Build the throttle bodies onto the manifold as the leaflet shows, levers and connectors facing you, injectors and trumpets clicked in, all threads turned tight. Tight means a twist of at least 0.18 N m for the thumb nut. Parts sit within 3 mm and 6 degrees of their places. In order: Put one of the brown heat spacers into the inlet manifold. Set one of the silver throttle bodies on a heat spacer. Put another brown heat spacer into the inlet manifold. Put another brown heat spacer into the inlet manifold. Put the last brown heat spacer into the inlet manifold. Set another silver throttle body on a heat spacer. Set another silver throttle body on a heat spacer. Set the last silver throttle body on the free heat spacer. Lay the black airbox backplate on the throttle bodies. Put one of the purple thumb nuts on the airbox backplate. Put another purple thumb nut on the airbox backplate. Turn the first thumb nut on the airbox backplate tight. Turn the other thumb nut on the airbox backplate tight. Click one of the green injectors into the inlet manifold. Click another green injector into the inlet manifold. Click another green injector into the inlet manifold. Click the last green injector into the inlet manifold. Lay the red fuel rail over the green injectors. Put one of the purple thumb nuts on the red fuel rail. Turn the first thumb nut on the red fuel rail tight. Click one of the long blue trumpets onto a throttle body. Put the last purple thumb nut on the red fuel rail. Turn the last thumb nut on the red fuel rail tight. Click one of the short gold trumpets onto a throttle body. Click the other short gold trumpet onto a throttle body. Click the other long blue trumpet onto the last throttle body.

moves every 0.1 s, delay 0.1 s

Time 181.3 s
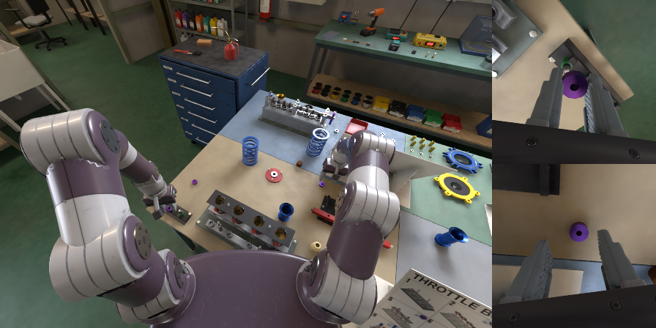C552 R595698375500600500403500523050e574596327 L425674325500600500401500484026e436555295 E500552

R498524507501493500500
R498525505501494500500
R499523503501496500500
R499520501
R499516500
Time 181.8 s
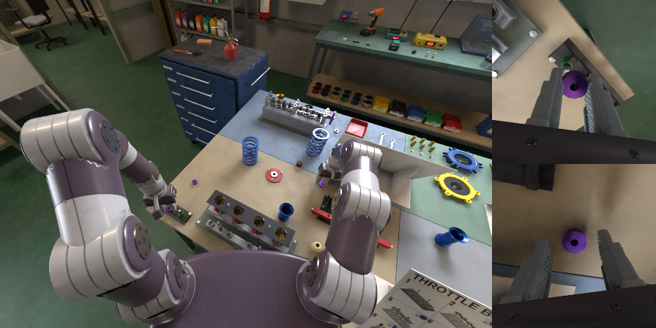C552 R595710377499600500401499515050e575606329 L425674325500600500401500484026e436555295 E500552

R499509499
hold
hold
R500499499
R500499499500500500460
R500499499500500500460
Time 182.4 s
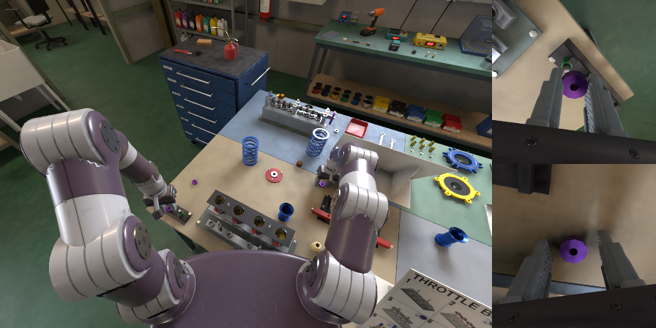C552 R595714377500600500401500515050e575610329 L425674325500600500401500484026e436555295 E500552

R500499499500500500460
R500499499500500500490
R500499499500500500490
R499499499500500500490
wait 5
R500489498
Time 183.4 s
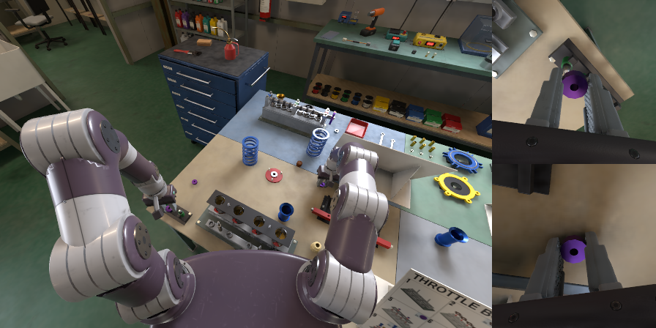C552 R595714377500600500401500515026e575610329 L425674325500600500401500484026e436555295 E500552

R499477497
R498460494
R496447492
R496439491
R496437491
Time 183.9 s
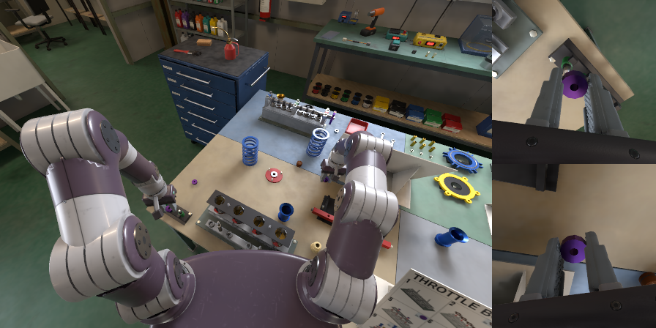C552 R594696375500600501401500515026e573596327 L425674325500600500401500484026e436555295 E500552

R496438491
R495443488
R491452481499499500500
R486463473
R479476462499498500500
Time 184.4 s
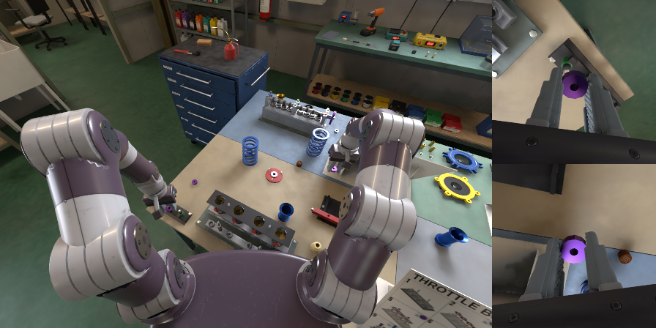C552 R590666366501600501401500514026e567568313 L425675325500600500401500484026e436555295 E500552

R474488453499498501500
R472494448499498501500
R471497446499497501500
R470499444499497500500
R470501445499497500500
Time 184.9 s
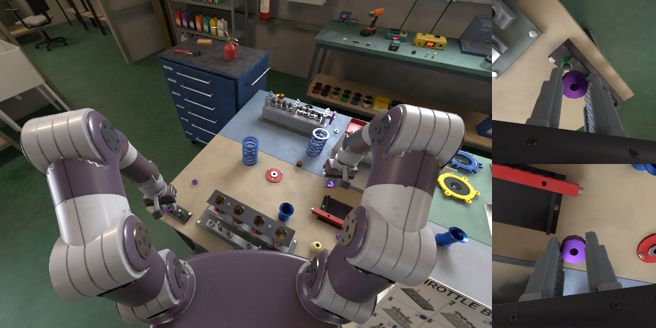C552 R575663340501600501400500509026e559554296 L425674325500600500401500484026e436555295 E500552

R475509454
R483519468499499501500
R491524483
R497522494
R500513499
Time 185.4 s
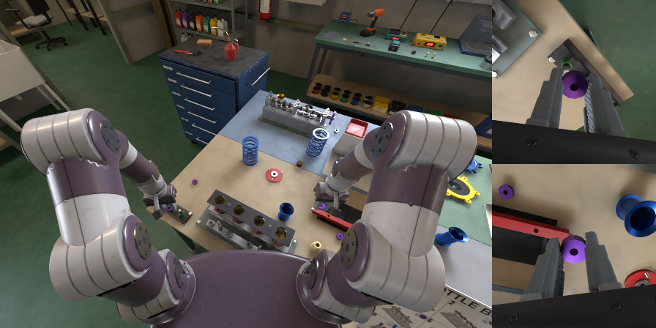C552 R568671326500600500400500507026e556553293 L425674325500600500401500484026e436555296 E500552

hold
R500499498
hold
hold
B496503493
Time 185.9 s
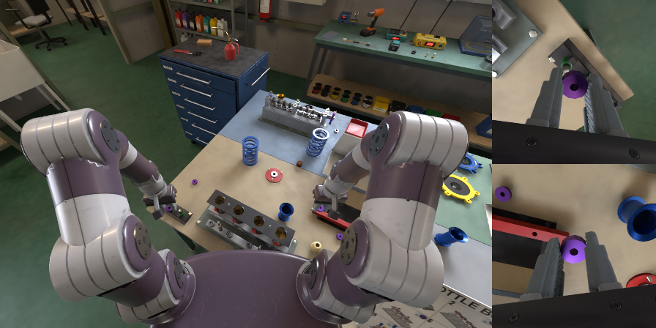C552 R568673326500600500400500507026e557555295 L425674325500600500401500484026e436555296 E500552

B488509479
B480515464
B473521451
B468527440
B463531432
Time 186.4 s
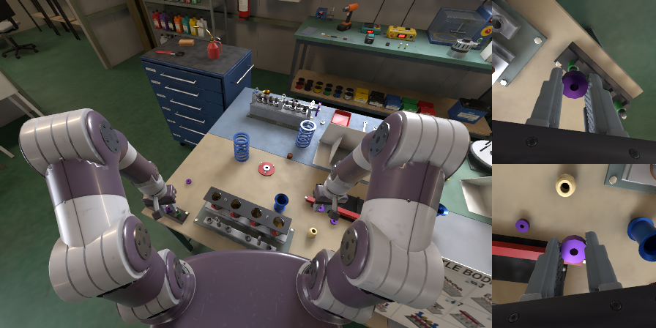C552 R567673325500600500400500507026e556555297 L424674325500600500401500484026e435555295 E500552

B461533427
B460533425
B461533426
B463530431
B468527440
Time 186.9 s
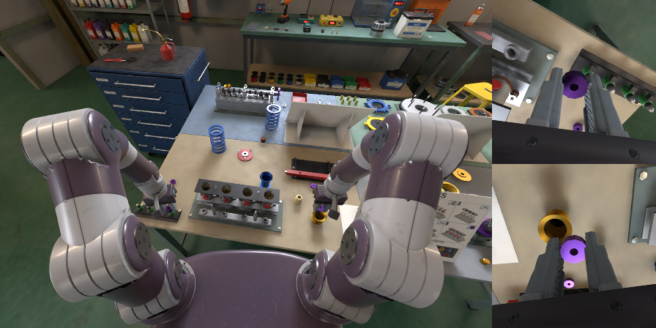C552 R568673326500600501400500507026e557555295 L425674326500600500401500484026e436555296 E500552

B473522451
B480516464
B488509478
hold
R502501502499500500500
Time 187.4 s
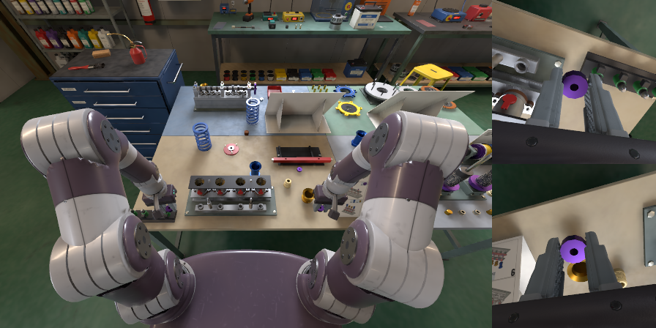C552 R568673327500600501400500507026e558555296 L425674326500600500401500484026e437555297 E500552

hold
hold
hold
hold
hold
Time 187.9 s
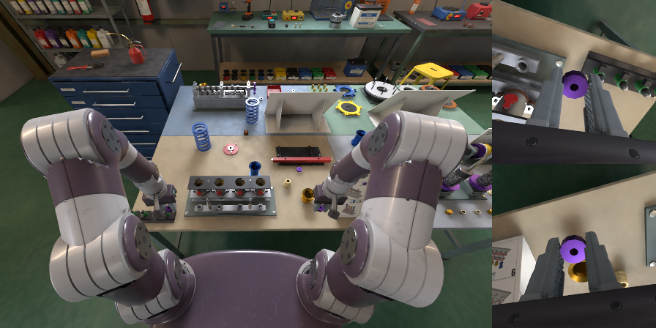C552 R568673326500600500400500507026e557555295 L425674325500600500401500484026e436555295 E500552

hold
L504499503500492500500
L507498507500482500500
L512497512500471500500
L516497517501461500500
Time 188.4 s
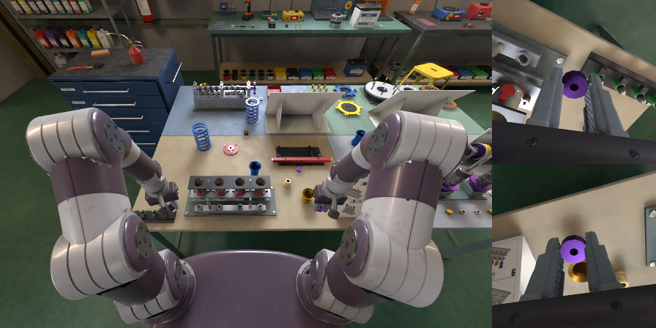C552 R568673326500600500400500507026e557555295 L427674327500600500406500467026e437555296 E500552

L519497519501455500500
L519496520501453499500
L519496520501454499500
L519496520501454500500
L519496520501453500500
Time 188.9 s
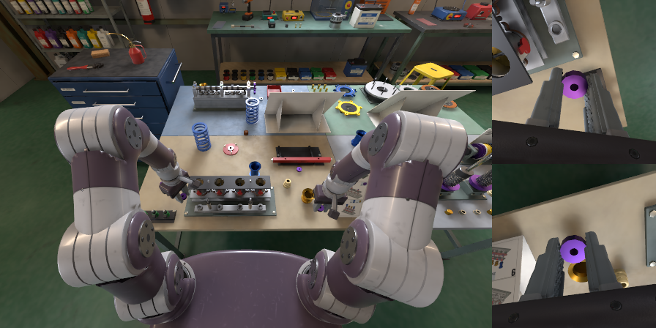C552 R568674326500600500400500507026e557555295 L437673338499600500460500409026e442556301 E500552

L519496520501453499500
L519497519501454499500
L519497520501454500500
L519497520501454500500
L519496520501453500500
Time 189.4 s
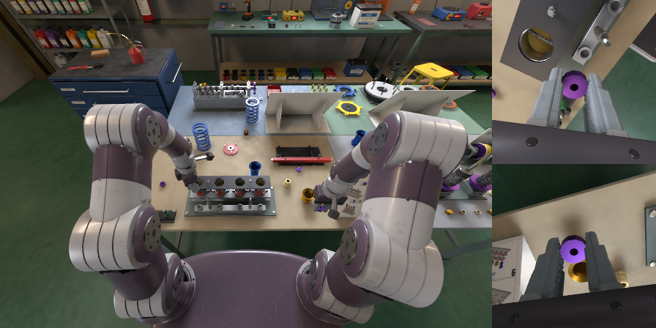C552 R568674326500600500400500507026e557555295 L448671350499600500550500413026e449559307 E500552

L519496520501453500500
L518498518501456500500
L513507513501468499500
L507515507501481499500
L503512503500491500500
